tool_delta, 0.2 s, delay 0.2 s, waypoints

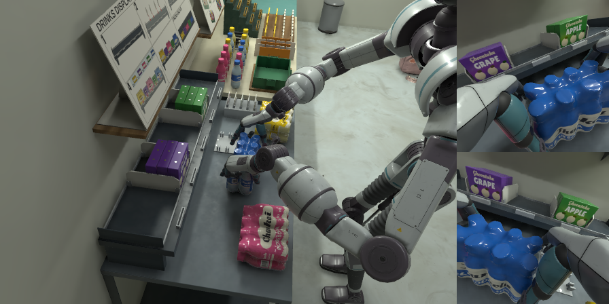R 136 994 1160, -7 96 -27, -97 -1 24, 85, tips 21 -13 152, 21 129 153, 8 55 93. L 91 997 972, 6 96 26, 97 1 -24, 83, tips 22 14 151, 22 -124 154, 8 -54 93. Base. Camera 1089, 3 67 74, 100 -5 0

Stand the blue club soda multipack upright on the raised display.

R500499500501500500485t500510502i500487502m500500500 L500500500500500500485t500489502i500503501m500500500 B500500500
